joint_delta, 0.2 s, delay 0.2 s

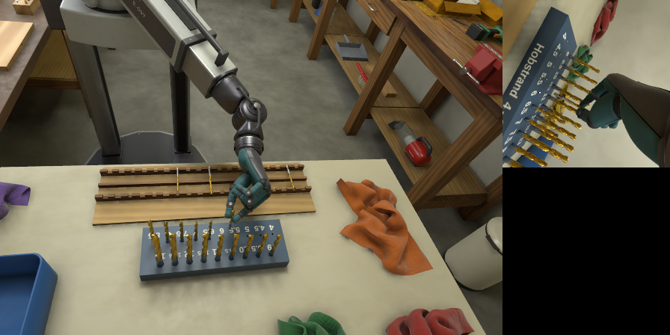R joints -36 70 74 -88 -44 22, 672 247 930, 64 -71 -31, 73 68 -5, 0, tips 20 42 122, 21 58 122, 6 29 74, -9 26 81, -17 28 71. Torso joints 705. Base. Camera 988 141 1468, -61 24 -75, 19 97 15

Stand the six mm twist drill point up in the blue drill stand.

R501487499460496535500t501508497i500495499m500500500r500500500l500500500 B500500500
